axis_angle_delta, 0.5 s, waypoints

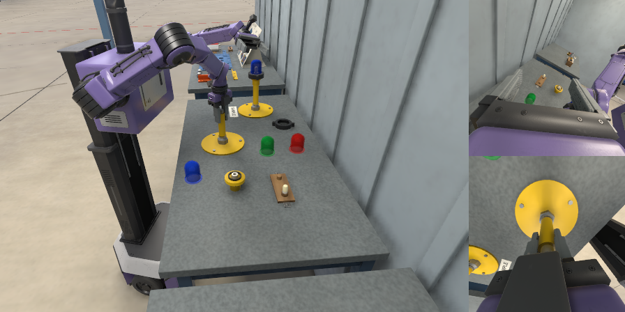R 352 127 889, 0 0 -100, -60 -80 0, 30. L 479 261 1148, 50 -84 -20, -81 -54 22, 94. Base. Camera 644 -917 1418, -18 81 -56, 98 21 -3

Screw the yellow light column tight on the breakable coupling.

right position: 0.1 -0.1 0.0; rotation: 0.00 0.00 -1.00 23.9; gripper: 4.4
left position: 0.0 0.0 0.0
base: 0.0 0.0 0.0
